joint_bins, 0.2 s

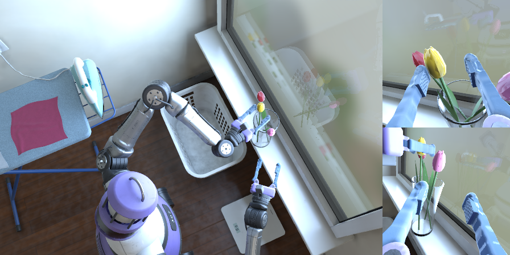R joints 54 28 -52 103 -146 20 28, 604 2 266, 65 76 8, 76 -64 -5, 54. L joints 126 21 -131 103 -151 82 -55, 656 190 316, 94 34 -4, 34 -94 9, 54. Torso joints 10. Camera 275 -249 1578, 8 37 -93, 92 -39 -7

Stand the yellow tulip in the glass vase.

128 128 128 128 128 128 128 139 128 128 128 129 128 129 128 138 128
